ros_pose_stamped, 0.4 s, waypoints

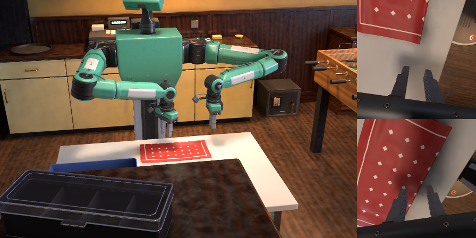R 384 43 76, -2 -3 -100, -83 -56 3, 33. L 371 269 93, 0 -1 -100, -100 0 0, 26. Base. Camera 2127 -165 954, -90 14 -42, 16 99 -1
right_pose: {position: {x: 0.3838, y: 0.0426, z: 0.0759}, orientation: {x: 0.883, y: -0.470, z: 0.000, w: 0.019}}
right_gripper: {position: 0.0329}
left_pose: {position: {x: 0.3708, y: 0.2686, z: 0.0934}, orientation: {x: 0.708, y: -0.706, z: 0.003, w: 0.003}}
left_gripper: {position: 0.0264}
base: {forward: 0.0000, left: 0.0000, turn_left: 0.000}

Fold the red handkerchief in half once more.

right_pose: {position: {x: 0.4152, y: 0.1401, z: 0.0798}, orientation: {x: 0.974, y: -0.223, z: -0.001, w: 0.023}}
right_gripper: {position: 0.0389}
left_pose: {position: {x: 0.3859, y: 0.3230, z: 0.1154}, orientation: {x: 0.708, y: -0.706, z: 0.002, w: 0.000}}
base: {forward: 0.0000, left: -0.0002, turn_left: 0.000}
